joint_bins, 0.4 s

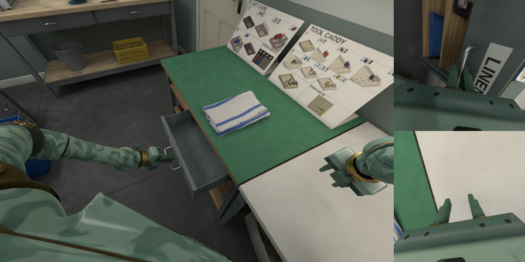R joints 62 55 -70 113 83 -100 -52, 486 -272 876, 28 -6 -96, -64 -75 -14, 40. L joints 39 60 -93 86 59 18 78, 417 291 679, 59 -53 -61, 46 -40 79, 10. Torso joints 320. Base. Head 24 52. Camera 142 30 1349, 56 25 -79, 41 -91 0

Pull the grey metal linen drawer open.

128 128 128 128 128 128 128 94 124 139 121 131 116 143 131 1 128 128 128 128 128 128
